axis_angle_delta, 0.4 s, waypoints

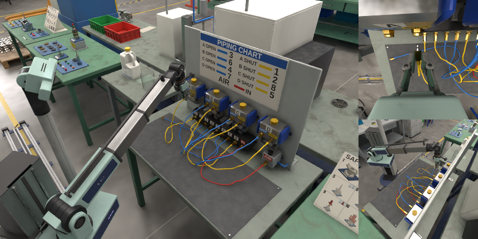R 318 891 229, 14 22 -97, 85 -53 0, 15. Base. Camera 750 -449 1125, -27 75 -61, 95 31 -4

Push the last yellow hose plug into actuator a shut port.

position: 0.5 0.7 0.1; rotation: -0.28 -0.72 0.63 0.7; gripper: 0.0
base: 0.0 0.0 0.0
